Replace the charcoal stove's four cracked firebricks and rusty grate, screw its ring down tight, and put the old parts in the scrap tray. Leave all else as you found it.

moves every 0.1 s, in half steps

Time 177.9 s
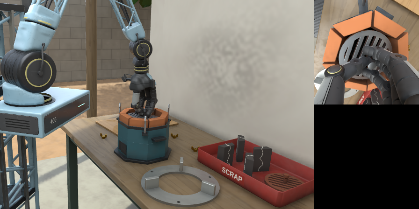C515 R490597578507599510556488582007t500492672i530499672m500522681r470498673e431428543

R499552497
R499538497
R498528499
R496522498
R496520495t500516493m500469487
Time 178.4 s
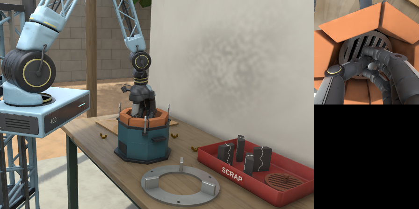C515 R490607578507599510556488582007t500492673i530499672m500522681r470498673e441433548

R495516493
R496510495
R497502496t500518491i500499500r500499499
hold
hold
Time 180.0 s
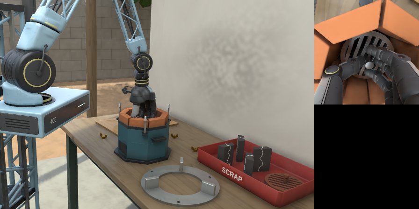C515 R490607578505600507556491582022t500482675i530510675m500528680r470509674e441434550

R498432499t500483500i500515503m500503499r500516503
R502422496t500492500i500509501m500500499r500510502
R514426487497496501500t500500501i500505501m500497500e447472464
R530436471496490503500t500500501i500506501m500501500r500506501e468480467
R554452452494484503500t500496501i500509501m500505500r500509501e499492472
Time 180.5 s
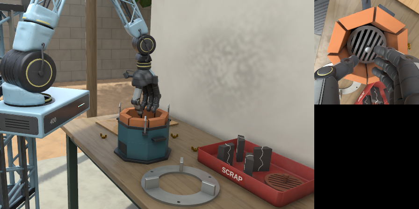C515 R492589575504600507553492584036t500469676i530526678m500529678r470526678e428427541

R573466433493478505500t500492500i500511500m500509500r500511500e522500480
R584480421491474504500t500489500i500512500m500511500r500512500
R586490417490472506500t500488500i500511500m500511500r500511500
R586500417488472505500m500507500r500508500
R586512421489472503500
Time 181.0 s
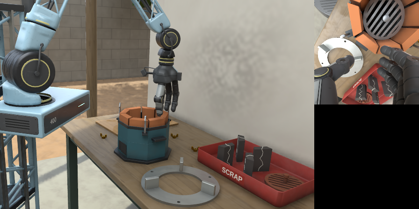C515 R513584555499600499532501595062t500457676i530541678m500543678r470541678e439429537

R573538433490476501500
R560564444493480501500
R544590456494484499500
R534606466494488499500e585558528
R524612477496492498500e584562530
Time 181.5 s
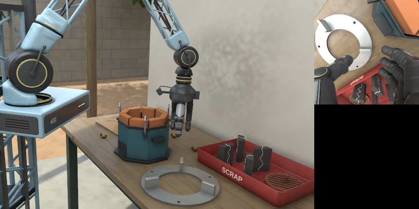C515 R528602541498600493515508599065t500455676i530543678m500543678r470543678e461441541

R518606484498494499500e576562523
R508584489499496497500
R503558495499498497500
R501528498
hold
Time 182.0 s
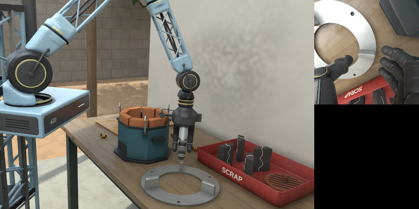C515 R531621538498600491512509599065t500455676i530543678m500543678r470543678e474453545

hold
hold
hold
hold
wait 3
R498522499
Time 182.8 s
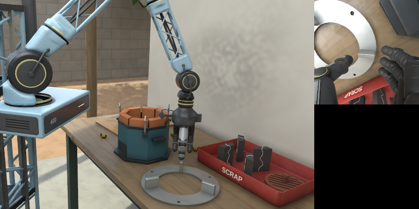C515 R531621538499600491512509599065t500455676i530543678m500543678r470543678e474452544

R499544497500498500500
R502556496
R501554498
R498546499
R500536500
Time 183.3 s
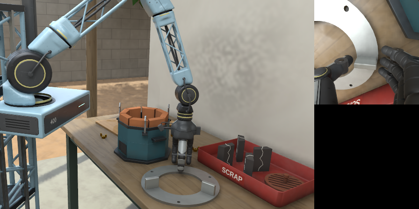C515 R531635538499600491511509599065t500455676i530543678m500543678r470543678e483461546

R500520500
hold
Ri500501500
Rt500502500i500498500m500498500r500498500
Rt500505500i500495500m500495500r500495500
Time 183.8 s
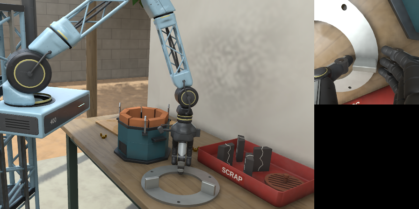C515 R531636538499600492511508599064t500455676i530542678m500543678r470542678e484462545

hold
Rt500505500i500495500m500495500r500495500
Rt500506500i500495500m500495500r500495500
Rt500506500i500495500m500495500r500495500
Rt500506500i500495500m500495500r500495500
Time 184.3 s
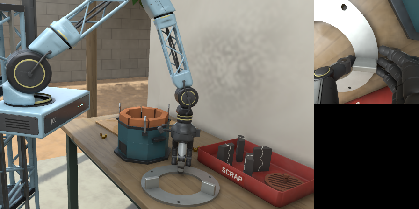C515 R531636538499600492511508599052t500462676i530535678m500537678r470535678e484462545

Rt500500499i500495500m500495500r500495500
Ri500495500m500495500r500499500
Rt500502499i500499500m500500499
Rt500514497i500496499m500496499r500496499
Rt500525494i500491498m500491498r500490498
Rt500531490i500485496m500486497r500485496
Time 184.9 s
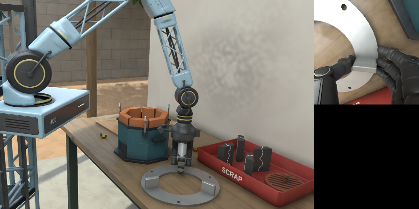C515 R531636538499600492511508599047t500463676i530533678m500534678r470534678e484462545

hold
R500502500i500484496m500486497r500484496
Ri500485496
hold
hold
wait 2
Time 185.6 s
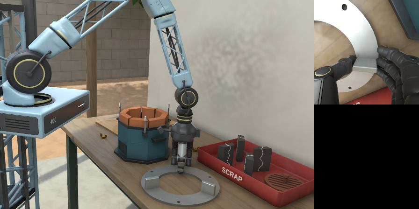C515 R531636538499600492511508599045t500465676i530532678m500533678r470533678e485462544

R499478497
R499450493500500500500
R499424486507500499500i500488497m500485496r500489497e460444460
R497406476514500499500e455432428
R496410470522500498500e456436410
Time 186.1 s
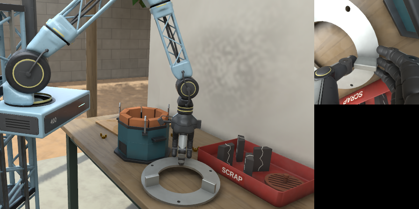C515 R531624535500600500511500599045t500465676i530531677m500534678r470531677e478452533

R498420467524502497500e458448409
R497424469522500498500e456456417
R497418471519500499500e451456428
R497418476514500499500e447462451
R498428483507500499500e450468484
